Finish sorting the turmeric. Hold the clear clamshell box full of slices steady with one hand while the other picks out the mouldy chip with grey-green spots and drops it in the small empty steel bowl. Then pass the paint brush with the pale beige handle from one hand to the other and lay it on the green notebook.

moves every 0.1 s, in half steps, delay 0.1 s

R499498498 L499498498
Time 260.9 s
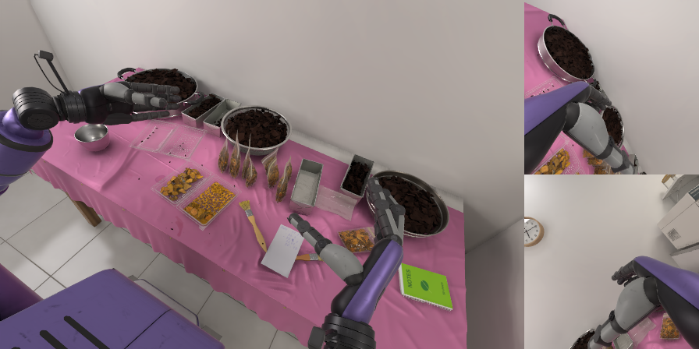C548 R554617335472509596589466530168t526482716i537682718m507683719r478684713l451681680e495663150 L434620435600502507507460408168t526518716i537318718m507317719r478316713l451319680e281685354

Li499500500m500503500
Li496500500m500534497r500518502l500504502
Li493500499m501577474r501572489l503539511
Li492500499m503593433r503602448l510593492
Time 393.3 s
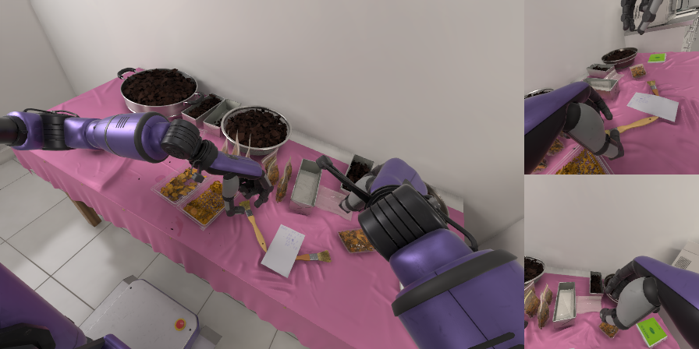C548 R575629351494591540578479558044t526547718i541617720m510617719r482570615l462569604e582569179 L507684374520594472412505453017t530449695i529387698m511424630r483429615l463432604e346644409

hold
hold
hold
hold
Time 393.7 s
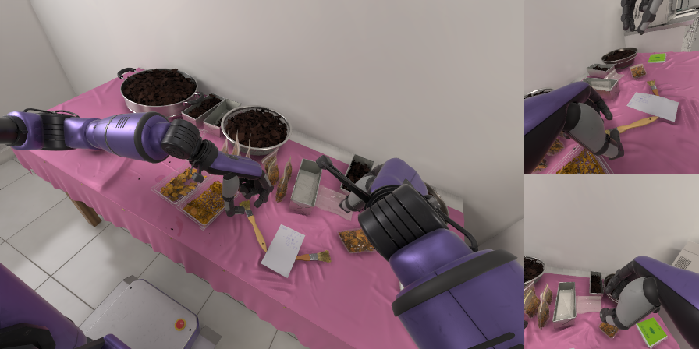C548 R575629351494591540578479558044t526547718i541617720m510617719r482570615l462569604e582569179 L507684374520594472412505453017t530449695i529387698m511424630r483429615l463432604e346644409

hold
hold
hold
hold
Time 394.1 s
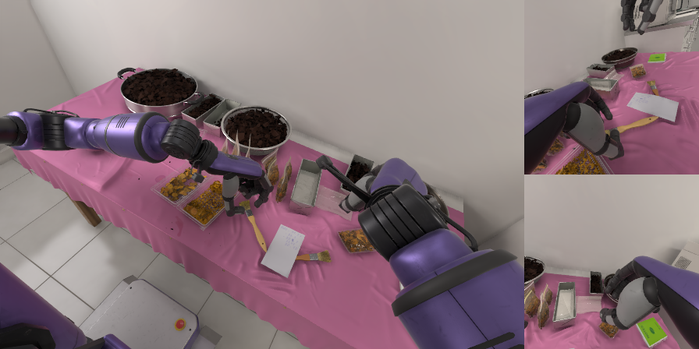C548 R575629351494591540578479558044t526547718i541617720m510617719r482570615l462569604e582569179 L507684374520594472412505453017t530449695i529387698m511424630r483429615l463432604e346644409

hold
hold
hold
hold
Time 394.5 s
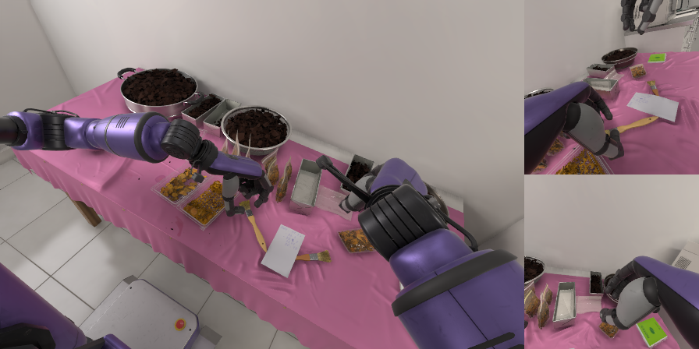C548 R575629351494591540578479558044t526547718i541617720m510617719r482570615l462569604e582569179 L507684374520594472412505453017t530449695i529387698m511424630r483429615l463432604e346644409

hold
hold
hold
hold
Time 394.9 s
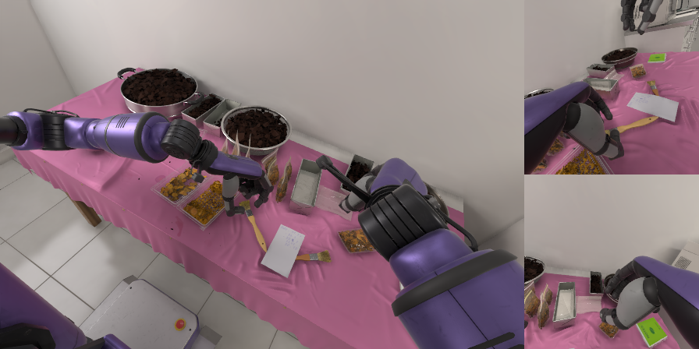C548 R575629351494591540578479558044t526547718i541617720m510617719r482570615l462569604e582569179 L507684374520594472412505453017t530449695i529387698m511424630r483429615l463432604e346644409

hold
hold
hold
hold
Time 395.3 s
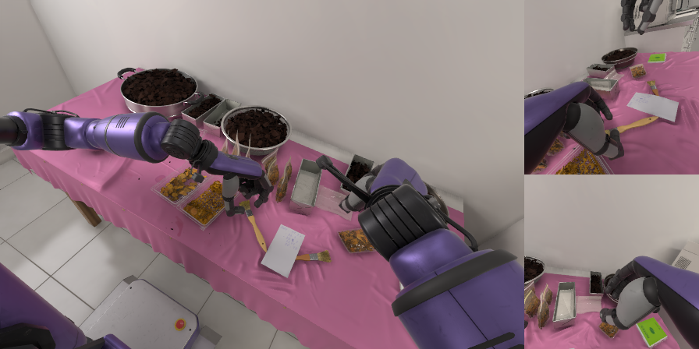C548 R575629351494591540578479558044t526547718i541617720m510617719r482570615l462569604e582569179 L507684374520594472412505453017t530449695i529387698m511424630r483429615l463432604e346644409

hold
hold
hold
hold
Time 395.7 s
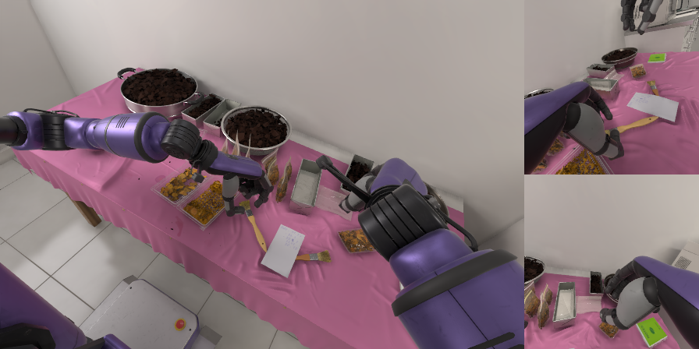C548 R575629351494591540578479558044t526547718i541617720m510617719r482570615l462569604e582569179 L507684374520594472412505453017t530449695i529387698m511424630r483429615l463432604e346644409

hold
hold
hold
hold
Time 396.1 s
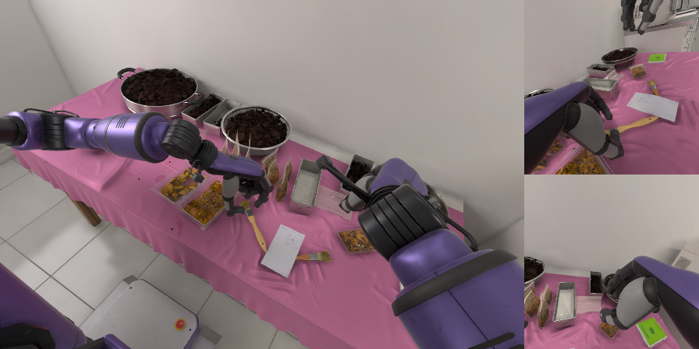C548 R575629351494591540578479558044t526547718i541617720m510617719r482570615l462569604e582569179 L507684374520594472412505453017t530449695i529387698m511424630r483429615l463432604e346644409

hold
hold
hold
hold
